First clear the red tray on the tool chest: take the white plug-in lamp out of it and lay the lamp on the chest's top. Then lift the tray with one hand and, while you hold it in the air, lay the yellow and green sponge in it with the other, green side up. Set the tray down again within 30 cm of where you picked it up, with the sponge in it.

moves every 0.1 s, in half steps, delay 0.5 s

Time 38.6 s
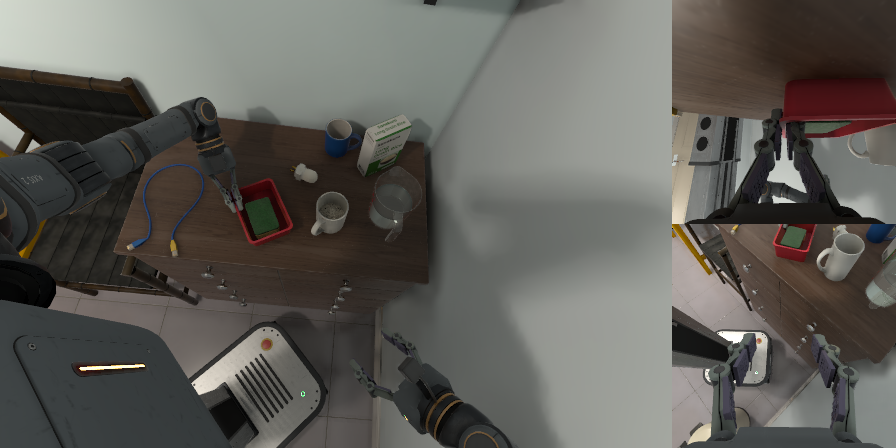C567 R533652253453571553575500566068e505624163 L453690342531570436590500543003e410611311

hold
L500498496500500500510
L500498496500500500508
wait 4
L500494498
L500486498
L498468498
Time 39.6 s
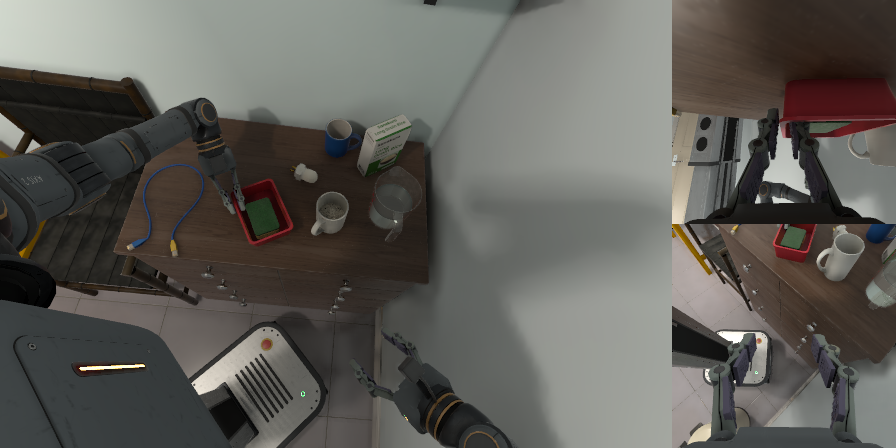C567 R533652253453571553575500566068e505624163 L453690341531571436590500543014e410611311

L498450498
L496432502500500500526
L495418507
L490410517
L487406525
L485414526
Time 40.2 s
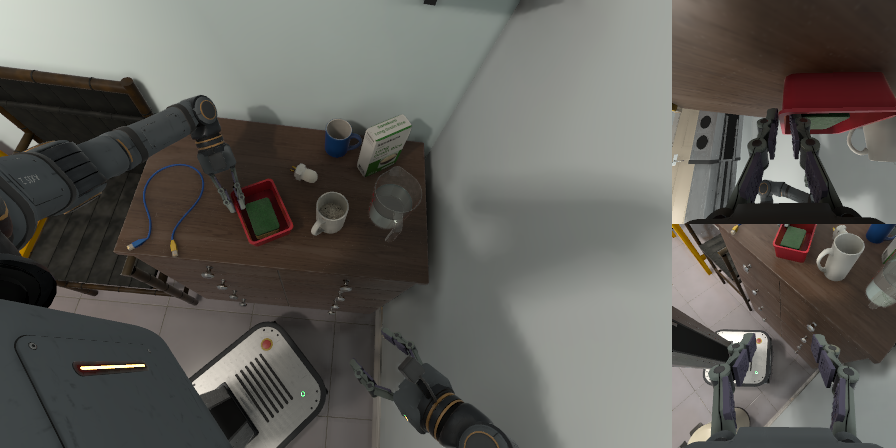C567 R533652253453571553575501566068e505624163 L454687342531571436590500543014e409610311

L487430523
L492454515
L495474507
hold
hold
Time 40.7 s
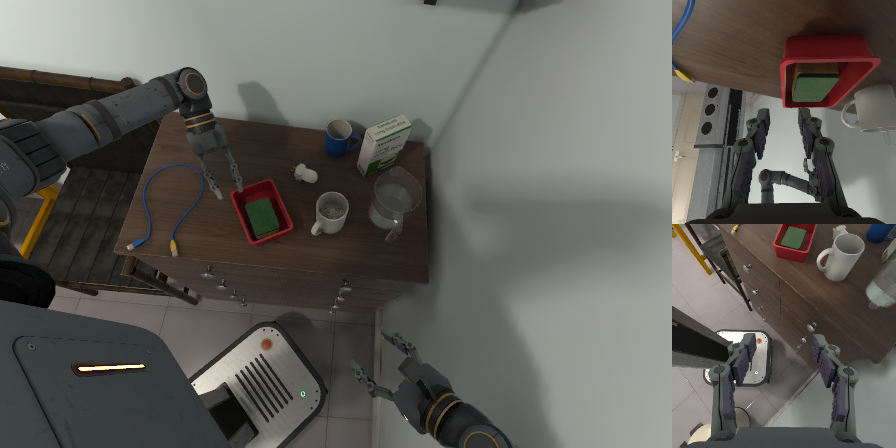C567 R533652253453571553575500566068e505624163 L452672344530571437590500543035e398602314

hold
hold
hold
L500498496
hold
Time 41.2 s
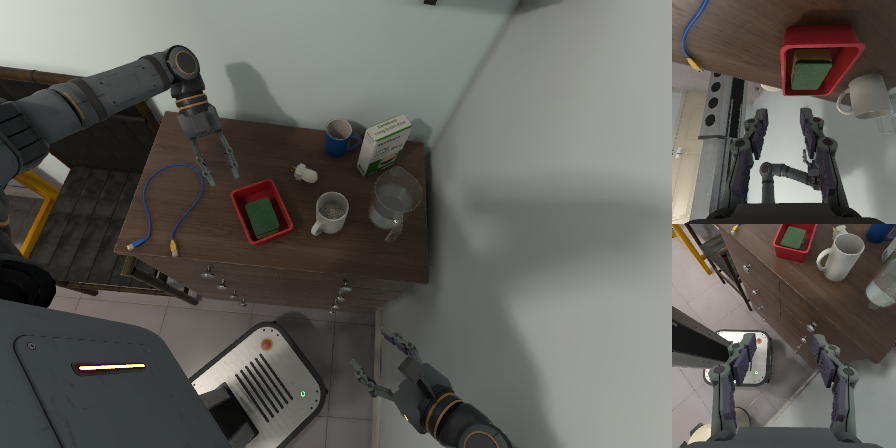C567 R533652253453571553575500566068e505624163 L450663348531571436590500543040e395596317

hold
hold
hold
hold
hold
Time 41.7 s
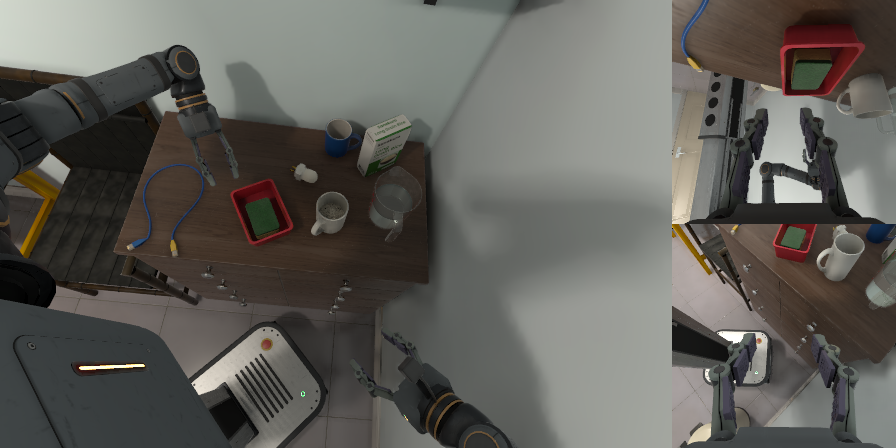C567 R533652253453571553575500566068e505624163 L450663348531570436590500543040e395596317

hold
hold
hold
hold
hold
